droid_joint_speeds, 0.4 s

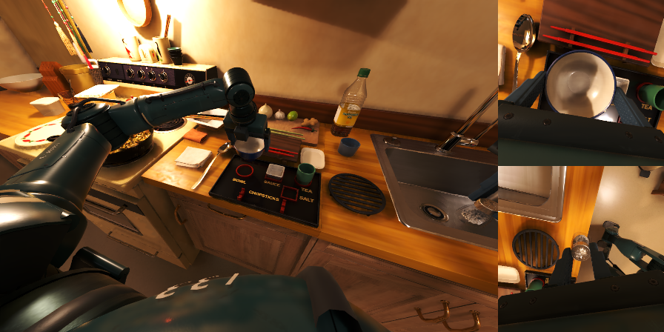R joints 139 60 -125 110 -66 91 108, 403 -299 187, 1 0 -100, -91 -42 -1, 28. L joints 85 43 -76 103 71 -90 58, 530 181 110, 35 0 -94, 1 -100 0, 103. Torso joints 402. Base. Head 20 42. Camera 108 29 421, 70 25 -67, 34 -94 0

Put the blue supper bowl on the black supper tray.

[0.00, 0.00, 0.00, 0.01, 0.00, 0.00, 0.00, 0.83, -0.19, 0.16, -0.05, 0.21, -0.15, 0.14, 0.08, 0.13, 0.000, 0.000, 0.000, 0.000, 0.00, 0.00]
